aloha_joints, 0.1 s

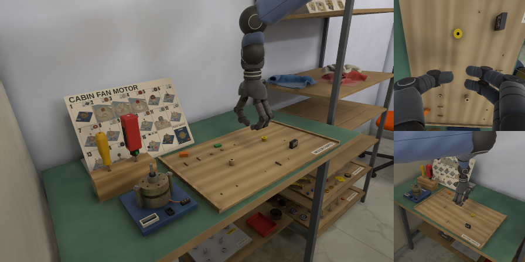R joints 98 43 -126 95 -59 4 -40, 774 -349 101, -1 0 -100, -100 -3 1, 22, tips 0 -23 159, 15 21 161, -15 21 160. Torso joints 895. Base. Camera 193 267 445, 78 -50 -39, -56 -82 -7
[1.711, 0.748, -2.200, 1.661, -1.037, 0.062, -0.705, 0.14, 0.000, -0.023, 0.159, 0.015, 0.021, 0.161, -0.015, 0.021, 0.160, 0.895, 0.000, 0.000, 0.000]

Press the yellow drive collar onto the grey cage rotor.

[1.673, 0.805, -2.169, 1.610, -1.046, 0.049, -0.802, 0.14, 0.000, -0.022, 0.159, 0.015, 0.021, 0.160, -0.015, 0.020, 0.160, 0.896, 0.000, 0.000, 0.000]
